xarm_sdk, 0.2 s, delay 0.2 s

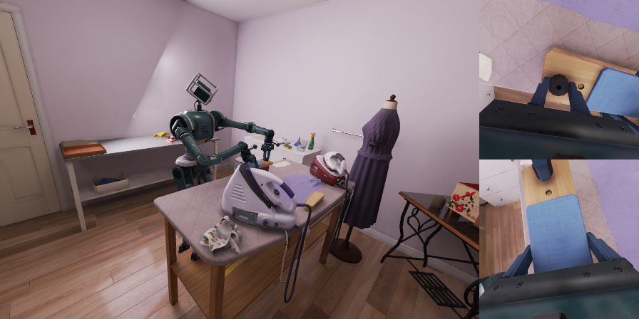R 484 73 992, 20 57 -79, 94 -35 -2, 100. L 540 223 1014, 1 -1 -100, -33 -95 0, 37. Base. Camera 1001 -1265 1536, -40 85 -34, 89 45 8
right.set_servo_cartesian([484.4, 72.6, 991.9, -178.7, -37.4, 68.6])
right.set_gripper_position(769)
left.set_servo_cartesian([540.3, 222.8, 1013.9, 179.7, -0.6, -19.1])
left.set_gripper_position(283)
base.move(0.0, 0.0, 0.0)

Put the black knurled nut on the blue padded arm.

right.set_servo_cartesian([484.1, 72.5, 993.3, -178.7, -37.6, 68.6])
right.set_gripper_position(692)
left.set_servo_cartesian([538.5, 223.4, 1012.9, 180.3, -0.6, -19.1])
left.set_gripper_position(399)
base.move(0.0, 0.1, 0.0)
